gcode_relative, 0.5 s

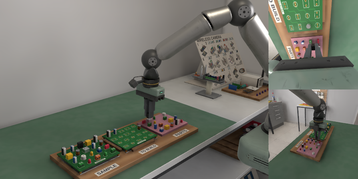R 426 388 926, 0 0 -100, 100 0 0, 12. Camera -306 1200 1397, 67 -67 -32, -70 -72 3

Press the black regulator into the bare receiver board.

G91 G1 X14.9 Y91.0 Z-0.8 A0.0 B0.0 C0.0 S0.3
